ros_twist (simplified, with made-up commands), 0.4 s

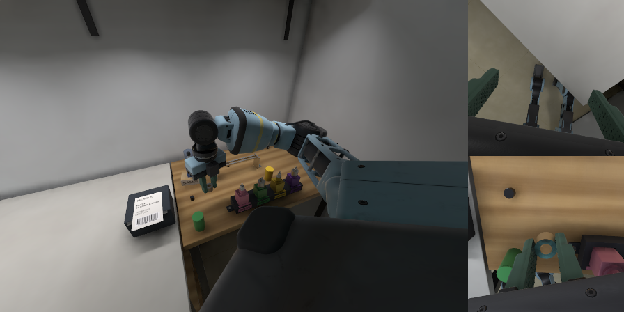R 450 -338 87, 1 0 -100, -31 -95 -1, 24. L 442 134 273, 0 0 -100, 0 -100 0, 110. Head -57 34. Camera 184 -74 458, 45 -69 -57, -84 -54 0

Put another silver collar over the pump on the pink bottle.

right_twist: {linear: {x: -0.113, y: -0.089, z: 0.083}, angular: {x: 0.00, y: -0.01, z: 0.68}}
right_gripper: {position: 0.000}
left_twist: {linear: {x: 0.000, y: 0.000, z: 0.000}, angular: {x: 0.00, y: 0.00, z: 0.00}}
left_gripper: {position: 0.110}
head: {pan: 0.00, tilt: 0.00}
